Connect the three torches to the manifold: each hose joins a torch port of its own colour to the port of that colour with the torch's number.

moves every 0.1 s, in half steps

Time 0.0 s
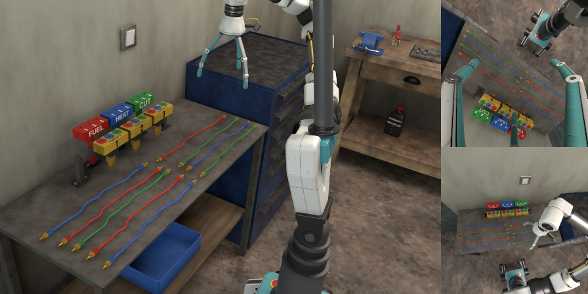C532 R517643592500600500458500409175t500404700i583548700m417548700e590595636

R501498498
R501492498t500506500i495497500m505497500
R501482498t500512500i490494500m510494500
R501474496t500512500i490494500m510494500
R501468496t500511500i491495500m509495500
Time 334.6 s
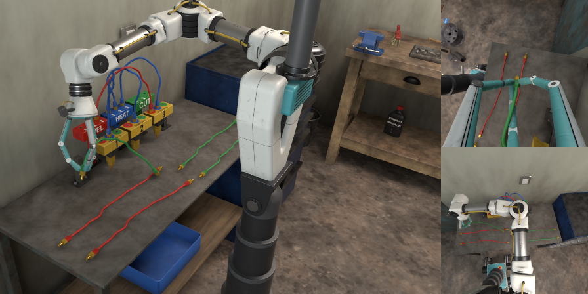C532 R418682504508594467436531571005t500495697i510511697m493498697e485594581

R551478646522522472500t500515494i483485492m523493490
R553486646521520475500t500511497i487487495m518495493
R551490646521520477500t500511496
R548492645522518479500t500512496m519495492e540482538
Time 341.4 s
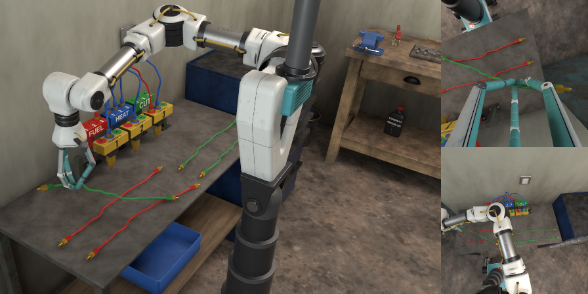C532 R413691491500600500402500481000t500496700i503504699m495504701e472594557

hold
R498496500
R487492507502504500500
R472486519502510500500
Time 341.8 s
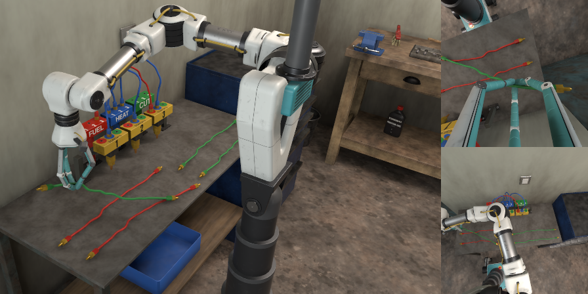C532 R412691491500600500402500481000t500496700i503504699m495504701e472594557

R454478531500516500500
R440472541500520500500
R433470546500524500500
R429468549500524500500e493494479
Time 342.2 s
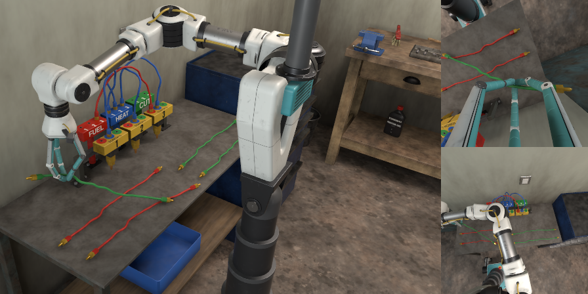C532 R404687497500600500400500491000t500496700i503504699m495504701e472594556

R429468547502524501500
R430466545502524501500
R442466524
R457466502
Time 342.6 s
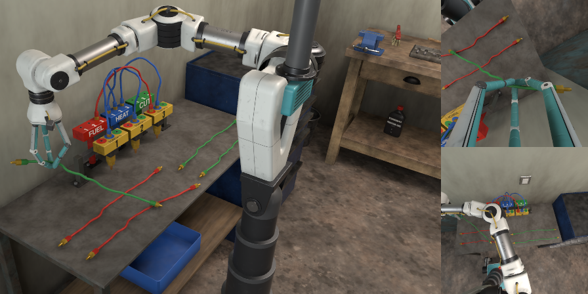C532 R393682504500600500400500503000t500496700i503504699m495504701e470594551

R488474468500496502500
R517482443500484502500
R540490425500476502500
R549494419500474500500e497492486
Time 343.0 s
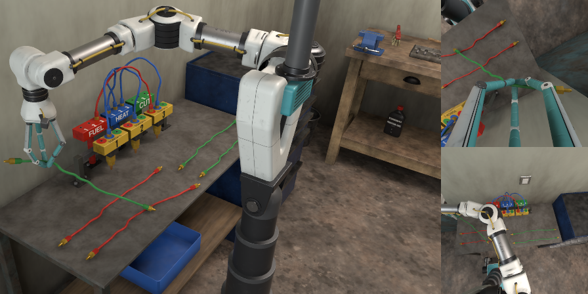C532 R393679498500600500400500498000t500496700i503504699m495504701e469593548

R553498420500472500500e497490486
R556502421500472498500e496490482
R563508428500470498500
R569512435500470498500
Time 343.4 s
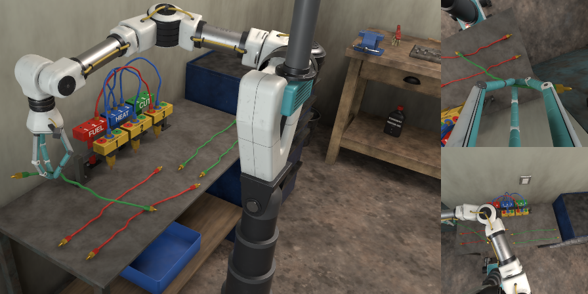C532 R401680486500600500401500483000t500496700i503504699m495504701e469591546

R572516440500468500500
R574518446500468500500
R571518451500472498500
R562516459500476498500
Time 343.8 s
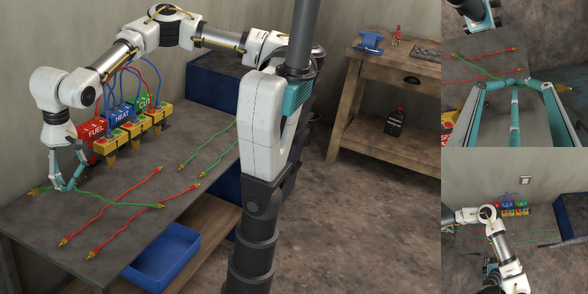C532 R412683477500600501406500466000t500496700i503504699m495504701e469591547

R543510472500484498500
hold
R511500493
hold
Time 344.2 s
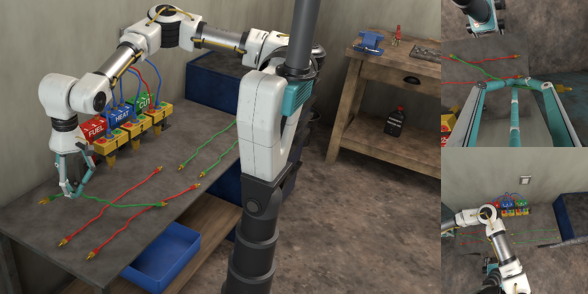C532 R418684474501600501408501460000t500496700i503504699m495504701e469592547

hold
hold
R511484510497500503500
R521466522493500506500e517472547
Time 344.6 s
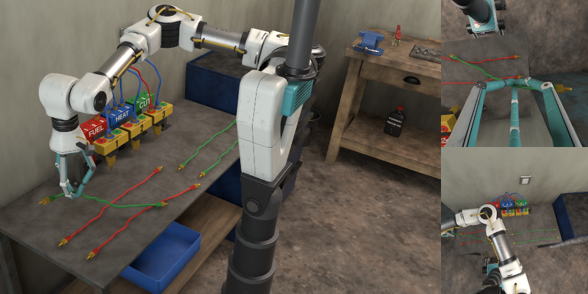C532 R418684474501600500408501460000t500496700i503504699m495504701e469592547

R536444539489502507500e530462577
R546428549485502508500
R554418557483504508500
R557412561484504510500
